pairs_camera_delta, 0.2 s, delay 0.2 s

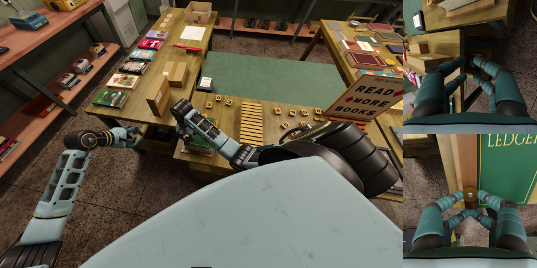R -77 16 711, 0 50 87, 97 21 -12, 19, tips 18 -17 131, 19 19 131, -19 5 127, -19 -5 127. L -301 11 630, 33 -4 94, -14 99 9, 11, tips 19 13 131, 19 -14 131, -19 -14 131, -19 14 131. Base. Head -30 60. Camera 740, 0 -50 -87

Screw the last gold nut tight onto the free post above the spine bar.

R: position x=+0 y=+0 z=+0 rotation rx=+0.0 ry=-0.1 rz=-0.2 grip=-9 thumb thumb_x=+0 thumb_y=-1 thumb_z=+0 index index_x=+0 index_y=+1 index_z=+0 middle middle_x=+0 middle_y=+1 middle_z=+0 ring ring_x=+0 ring_y=-1 ring_z=+0 | L: position x=+0 y=+0 z=+0 grip=+1 thumb thumb_x=+0 thumb_y=+0 thumb_z=+0 index index_x=+0 index_y=+0 index_z=+0 middle middle_x=+0 middle_y=+0 middle_z=+0 ring ring_x=+0 ring_y=+0 ring_z=+0 | base forward=+0 left=+0 turn_left=+0.0
